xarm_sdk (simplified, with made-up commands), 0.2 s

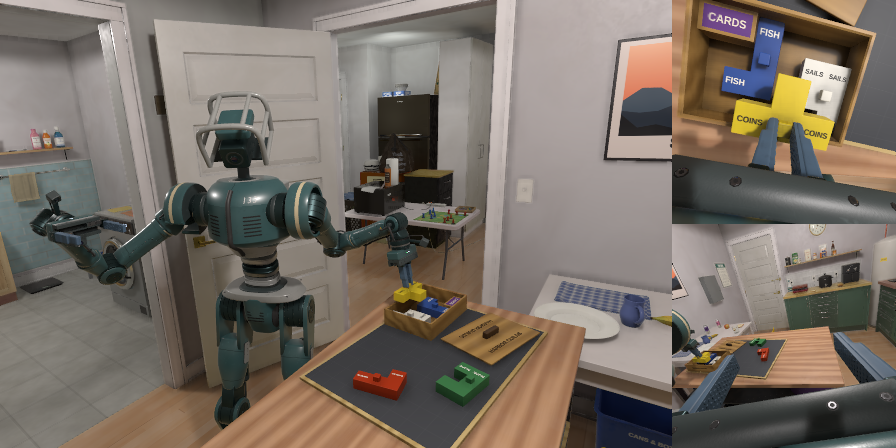R 441 -192 428, 17 98 -7, 98 -17 3, 110. L -57 519 127, 10 19 -98, 89 -46 1, 16. Base. Camera 1216 635 685, -93 -26 -26, -26 97 -5
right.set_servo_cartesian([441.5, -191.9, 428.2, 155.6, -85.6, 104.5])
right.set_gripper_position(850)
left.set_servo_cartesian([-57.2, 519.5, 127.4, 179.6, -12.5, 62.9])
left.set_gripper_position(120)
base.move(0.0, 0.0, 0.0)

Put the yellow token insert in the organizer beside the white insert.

right.set_servo_cartesian([441.5, -191.8, 428.2, 155.7, -85.6, 104.4])
left.set_servo_cartesian([-59.1, 519.4, 122.4, 179.8, -12.7, 63.6])
left.set_gripper_position(59)
